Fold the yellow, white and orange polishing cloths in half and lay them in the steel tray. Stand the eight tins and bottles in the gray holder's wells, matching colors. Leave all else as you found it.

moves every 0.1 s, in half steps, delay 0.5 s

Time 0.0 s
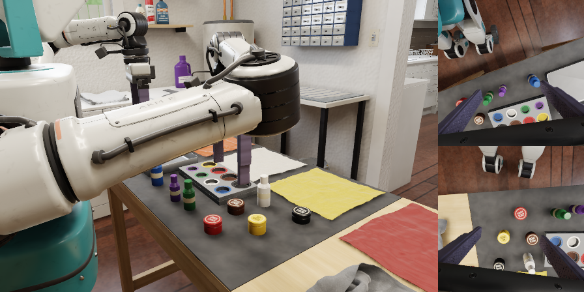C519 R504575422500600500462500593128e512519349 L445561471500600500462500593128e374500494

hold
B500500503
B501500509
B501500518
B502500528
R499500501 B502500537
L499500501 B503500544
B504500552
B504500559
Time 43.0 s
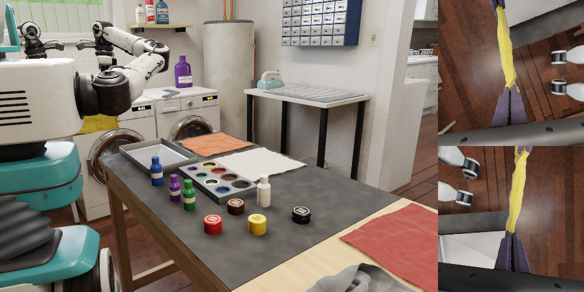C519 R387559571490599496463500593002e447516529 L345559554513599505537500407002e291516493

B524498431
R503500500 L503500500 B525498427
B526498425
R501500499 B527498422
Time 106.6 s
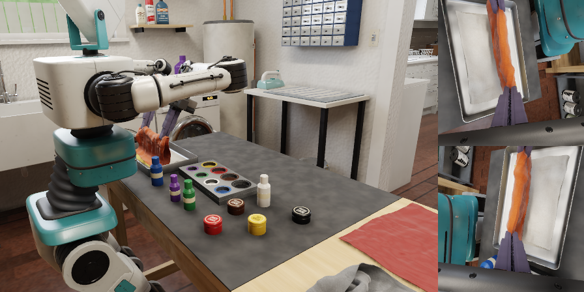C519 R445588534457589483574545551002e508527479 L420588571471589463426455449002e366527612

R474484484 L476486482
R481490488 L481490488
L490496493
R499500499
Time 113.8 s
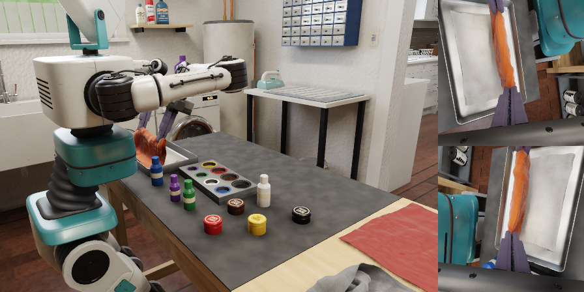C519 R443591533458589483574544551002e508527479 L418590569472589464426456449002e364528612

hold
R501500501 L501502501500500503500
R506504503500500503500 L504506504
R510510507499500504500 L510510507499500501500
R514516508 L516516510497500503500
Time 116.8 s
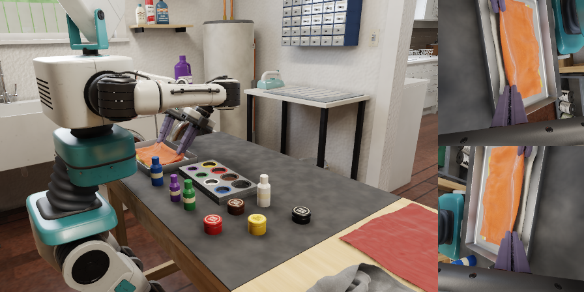C519 R459607544449583478569555548008e503541485 L434607581463583458431445452002e385537611

R509488503 L506486506
R513480504 L510480510e510486498
R517472508500500500504 L513474512500500500504e513482498
R521466510 L514466517
R523460511500500500510 L516460521500500500510
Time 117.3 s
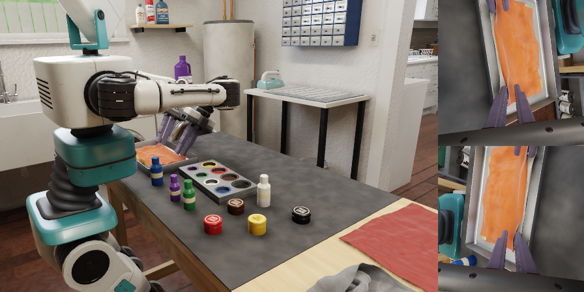C519 R459607544449583478569555547016e503541485 L434607581463583458431445452016e385537611

R526456511 L520456522
R524460509500500500507 L520460519500500500506
R520468508 L514468517
R514476505 L510476513
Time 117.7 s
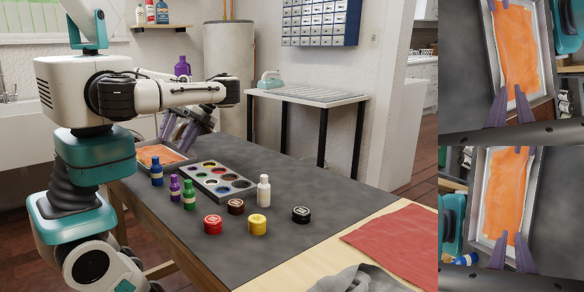C519 R462603545449583478569555547016e503538486 L436603583463583458431445452016e387534610

hold
R501498501
hold
hold
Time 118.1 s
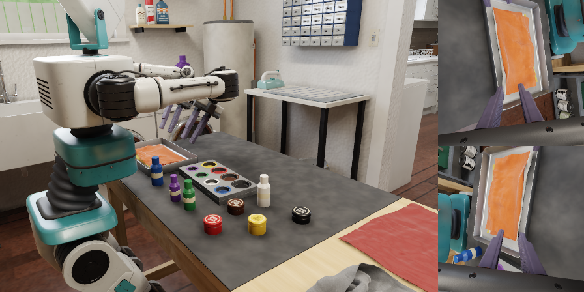C519 R467594548449583478569555547032e502534487 L440594587464583458431445452032e390531609

L500500500 B497500500
B487500500
B472500500
L497498497500500500500 B458500500
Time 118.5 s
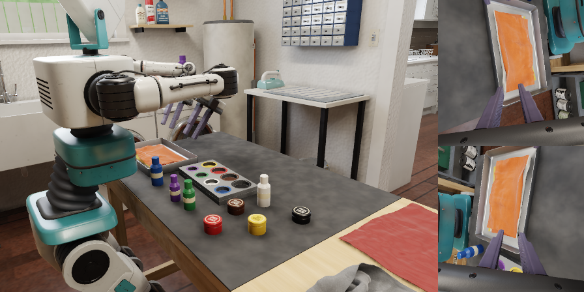C519 R469590548449583478569555548032e501533488 L441591589463583458431445452032e391530609

B451500500
B451500500
B458500501
B472500501
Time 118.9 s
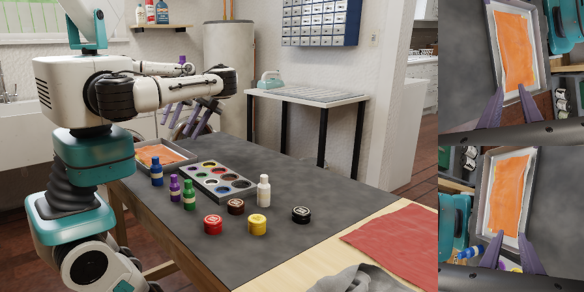C519 R468591547449583478569555547032e500533487 L440591588463583458432445452032e390530608

B488500500
hold
hold
hold
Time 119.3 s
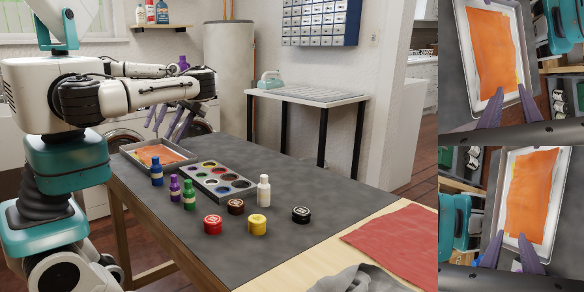C519 R449590533449583478569555548032e480533472 L421591574463583458431445452032e370530593

hold
hold
hold
R512494487501500496503
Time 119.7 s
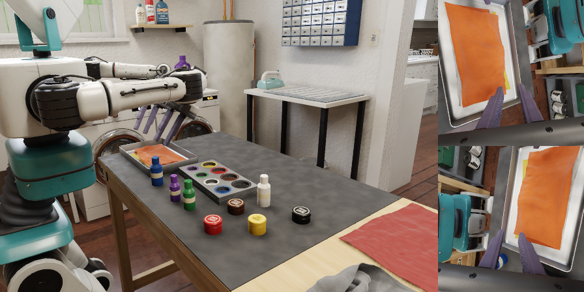C519 R445591530449583478569555548032e477533470 L417591570463583458432445452032e367530591

R528488471504500490506
R546484455507498484500
R557482444510498481509
R561480437510498481500
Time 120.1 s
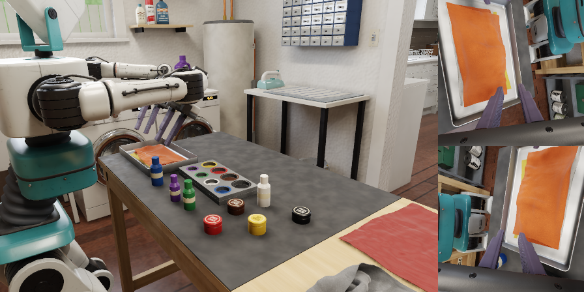C519 R445591530449583478569555548032e478533470 L417591571463583458432445452032e368530591

R560484435508498480504
R557490435508498480500
R555494434508498480500
R554498433505498483500
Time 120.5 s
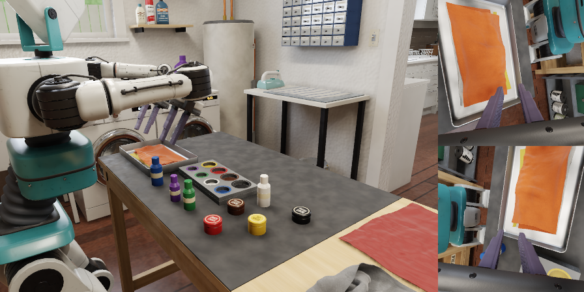C519 R453588523457588481573546550040e483529463 L417591571463583457432445452032e368530591

R552500428504500487505e511488419
R551502427504500490500
R551504427503500489500
R550506426504500487500
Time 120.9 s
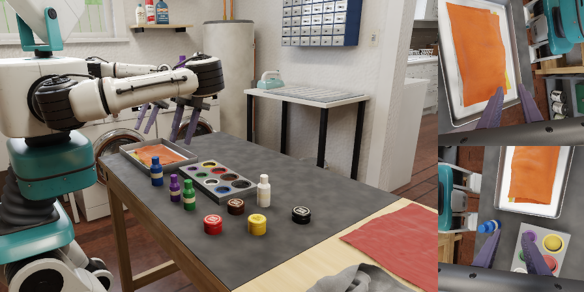C519 R466585509471595488578530554045e491524444 L417591571463583457432445452032e368530591

R550506426504498487505
R551506427504498490500
R550506428504500490503
R548508430504500487500
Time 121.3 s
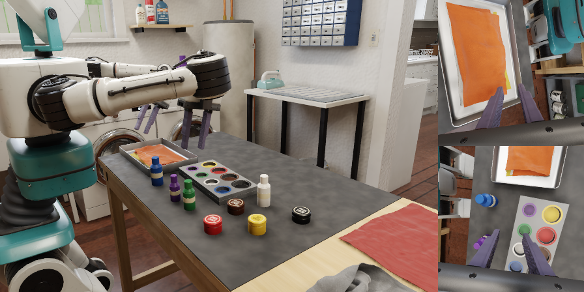C519 R478585493481598492581520556050e494522425 L417591571463583457432445452032e368530591

R548510430504500487500
R545512433501500490500e475508434
R544516434501500493500e473510441
R541530437501500496500e472512445
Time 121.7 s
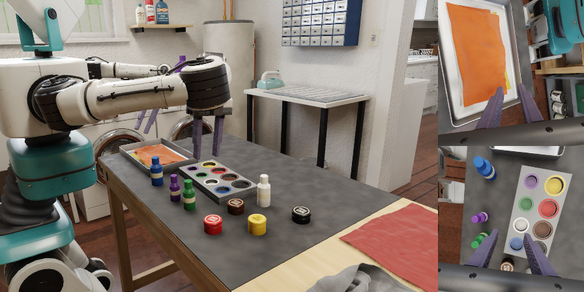C519 R490586476490599497582510557058e493523406 L417591571463583457432445452032e368530591

R536544440e475518454
R530540454
R521532467
R511518483
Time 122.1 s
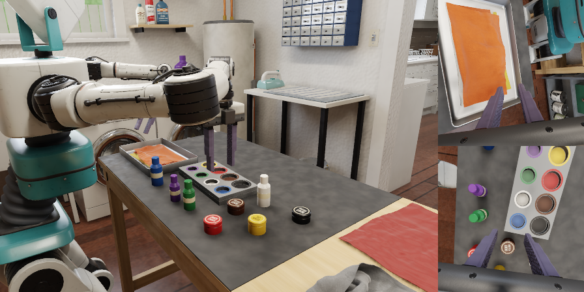C519 R500589461499600500582501557058e488526389 L417591571463583457432445452032e368530591

hold
hold
hold
R500500500
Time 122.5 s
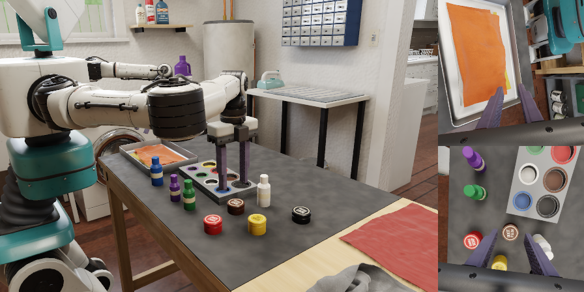C519 R508597449500600500582500557058e483530379 L417591571463583457432445452032e368530591

R500502500
R500508500
R500518500
R501528501
R501534501
R500538500
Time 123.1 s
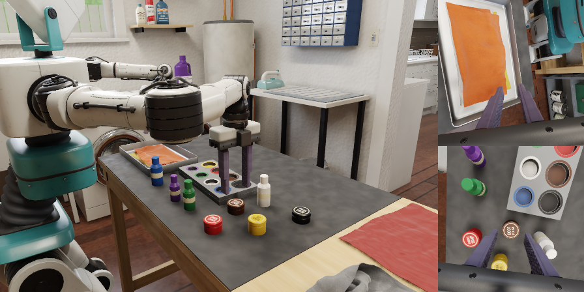C519 R509599448500600500582500557058e482530378 L417591571463583458432445452032e368530591

R500536500
R499530501
R501522501
hold
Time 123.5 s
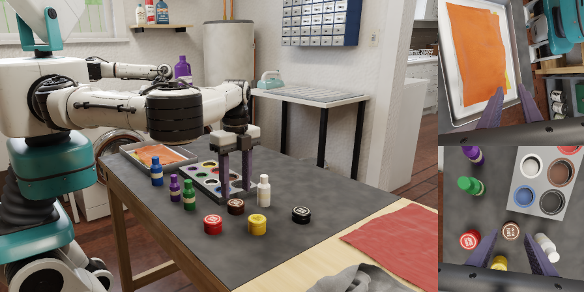C519 R509602448500600500582500557058e482531378 L417591571463583458432445452032e368530591

R500502500
hold
hold
R500500500500500500497
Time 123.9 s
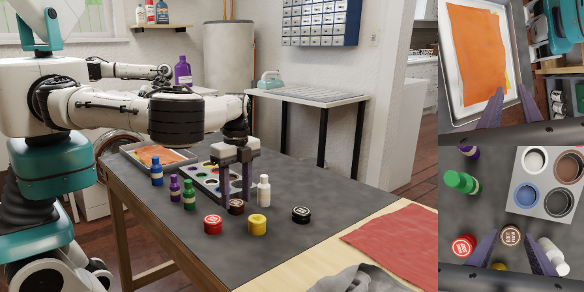C519 R509610448500600500582500557058e482533379 L417591571463583458432445452032e368530591

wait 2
R500500500500500500497
hold
R500500500500500500497
hold
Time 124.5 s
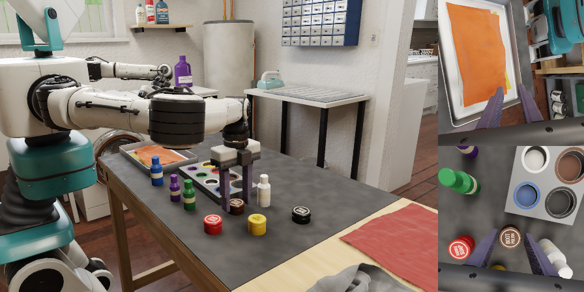C519 R509612448500600500582500557058e483533379 L417591571463583458432445452032e368530591

R500500500500500500497
hold
R500500500500500500497
hold
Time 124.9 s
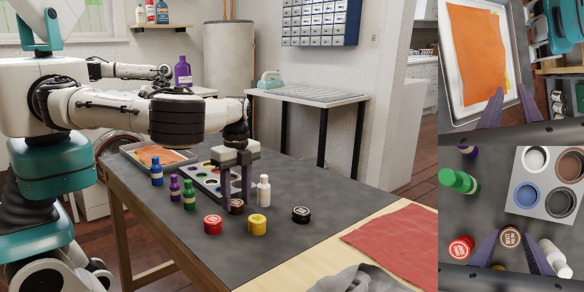C519 R509612448500600500582500557052e483533379 L417591571463583458432445452032e368530591

R500500500500500500497
R500500500500500500497
R500500500500500500497
R500500500500500500497
R500500500500500500497
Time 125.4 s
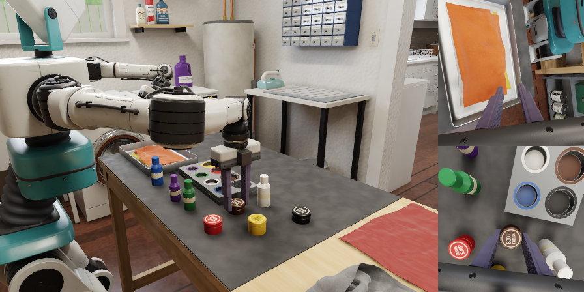C519 R509612448500600500582500557046e483533379 L417591571463583458432445452032e368530591

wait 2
R499482501
R497464503
R496454507
R492454517
R485464541
R481474563e528484549
R484484571e529480556
R489494572
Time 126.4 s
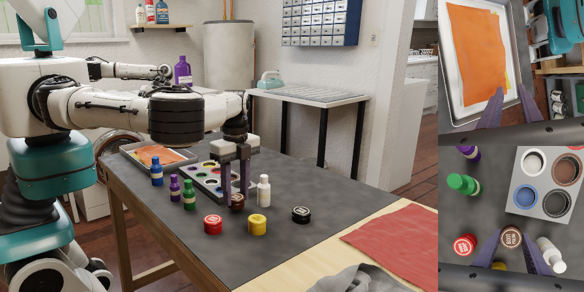C519 R508606449500600500582500557046e482533379 L417591571463583458432445452032e368530591

R494500572
R501500574501500499500
R508502575
R511504572
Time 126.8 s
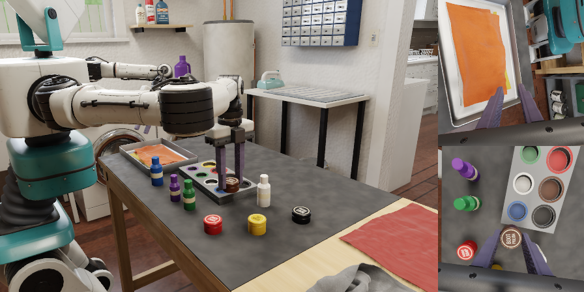C519 R505599459500600500582500557046e486530385 L417591571463583458432445452032e368530591

R508506566
R507508559
R504518542
R500524525
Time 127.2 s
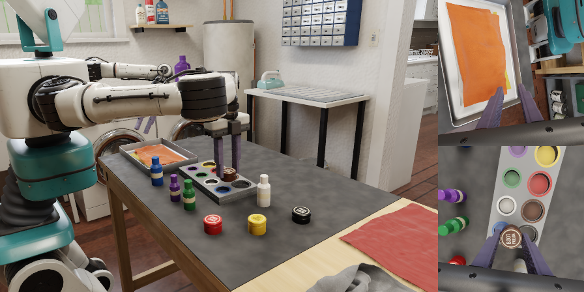C519 R504599476500600500582500557046e492528400 L417591571463583458432445452032e368530591

R500516511
R500506503
hold
hold
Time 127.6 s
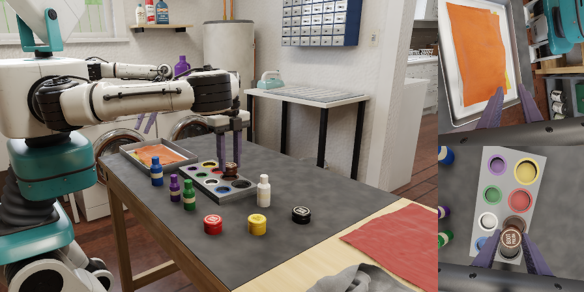C519 R506601490500600500582500557046e495528414 L417591571463583458432445452032e368530591

hold
R499504499
R497508497
R499510499
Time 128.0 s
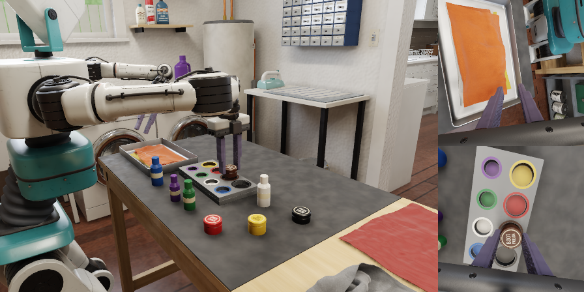C519 R506604492500600500582500557046e495530418 L417591571463583458432445452032e368530591

R500508500
R500508500
R500510500
R500510500
R500510500
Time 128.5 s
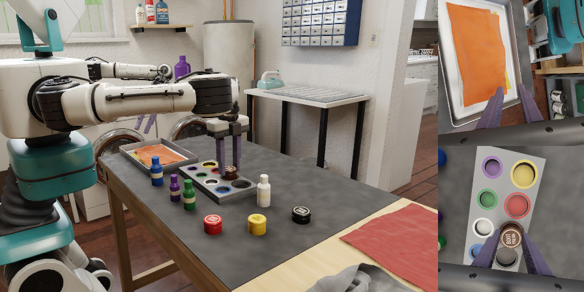C519 R505605492500600500582500557046e495530417 L417591571463583458432445452032e368530591

R500510500499500501500
R500510500
hold
R500500500500500500497
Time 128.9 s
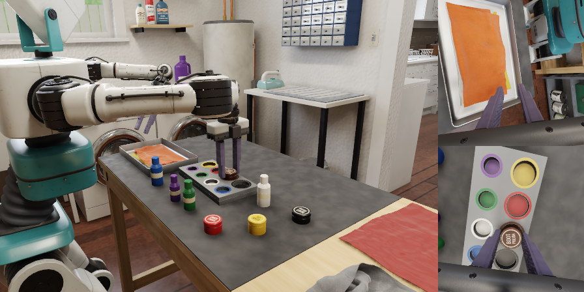C519 R505607492500600500582499557046e495531417 L417591571463583458432445452032e368530591

R500500500500500500497
hold
hold
R500500500500500500497
hold
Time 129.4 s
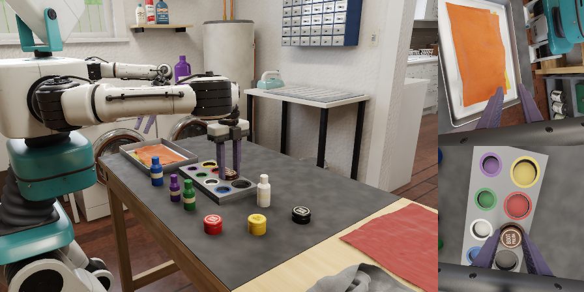C519 R505608492500600500582500557046e495532418 L417591571463583458432445452032e368530591

R500500500500500500512
hold
hold
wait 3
R500482500
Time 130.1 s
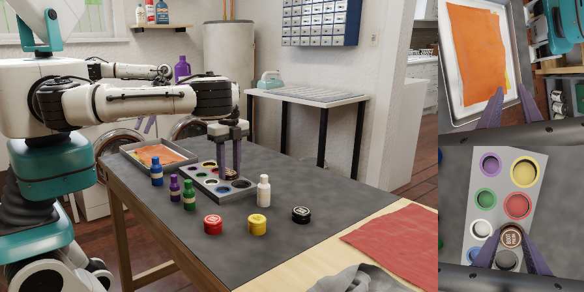C519 R505608492500600500582500557050e495532418 L417591571463583458432445452032e368530591

R501460499
R507446493
R514442483
R529446461
R543452441
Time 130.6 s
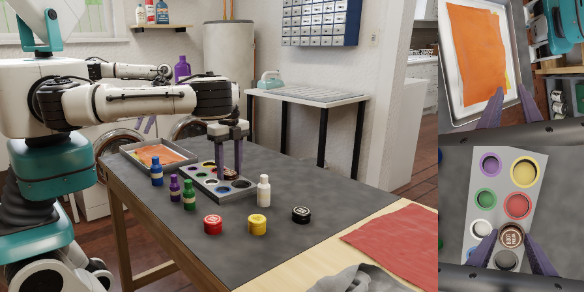C519 R505608492500600500582500557058e495532418 L417591571463583458432445452032e368530591

R547464437
R547476437
R547482437
R548484435500500500500
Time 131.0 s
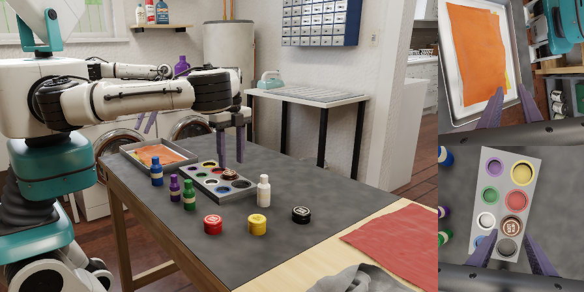C519 R508596489500600500582500557058e495528416 L417591571463583457432445452032e368530591

R550488434
R551494435e491494472
R551500435
R553502434
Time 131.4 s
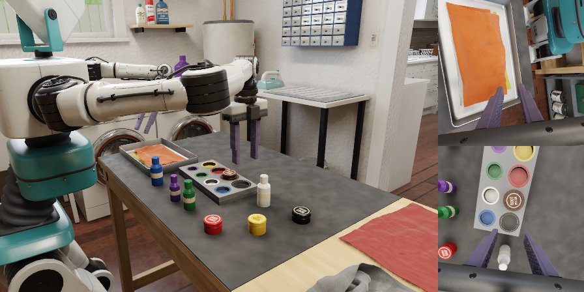C519 R518589475500600500582500557058e493526405 L417591571463583457432445452032e368530591

R554508433
R555514434
R551520438
R544524445
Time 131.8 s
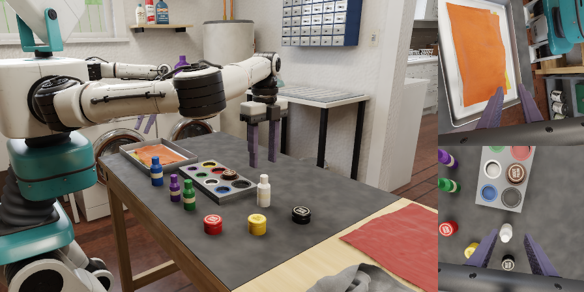C519 R530586460500600500582500557058e491525397 L417591571463583457432445452032e368530591

R536538457
R526554467
R517572477
R510578487
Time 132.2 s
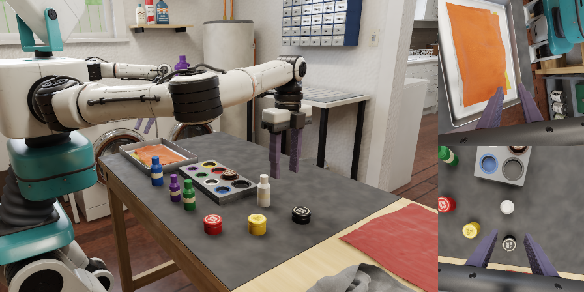C519 R542589446499600500582500557058e489527393 L417591571463583457432445452032e368530591

R506564494
R501544499
R499524501
hold
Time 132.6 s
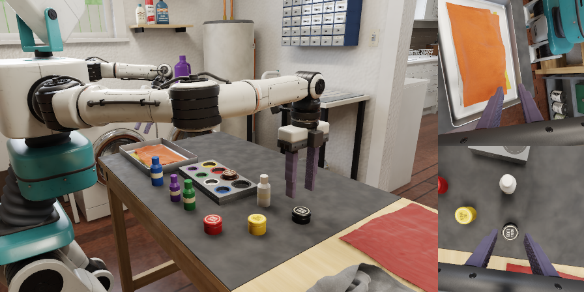C519 R549599437499600500582500557058e489530392 L417591571463583458432445452032e368530591

hold
hold
R500498500500500500497
hold
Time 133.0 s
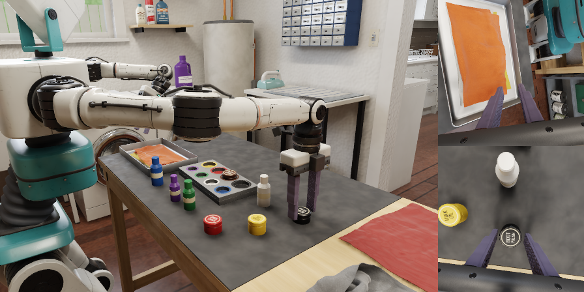C519 R550611435500600500582500557058e489535392 L417591571463583458432445452032e368530591

R500500500
hold
R500500500500500500497
hold
R500500500500500500497
hold
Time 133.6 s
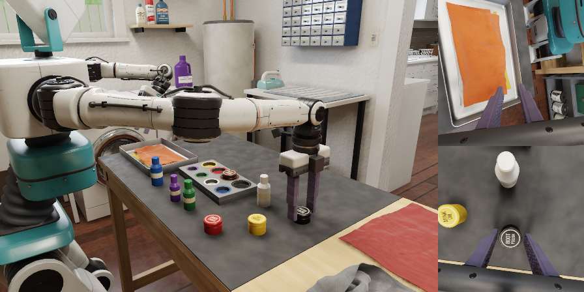C519 R550612436500600500582500557058e489535392 L417591571463583458432445452032e368530591

R500500500500500500497
hold
R500500500500500500497
hold
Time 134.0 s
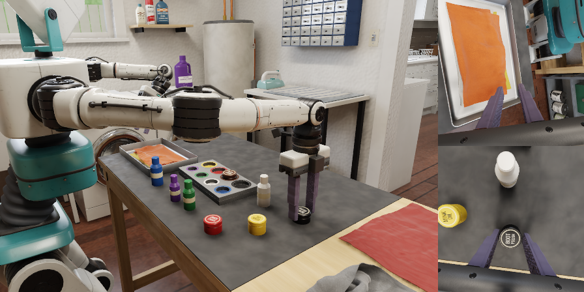C519 R550612436500600500582500557052e489535392 L417591571463583458432445452032e368530591

R500500500500500500497
R500500500500500500497
R500500500500500500497
hold
R500500500500500500497
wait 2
R500484500
R500464500
R500444500
R497430503
R489426512e497472497
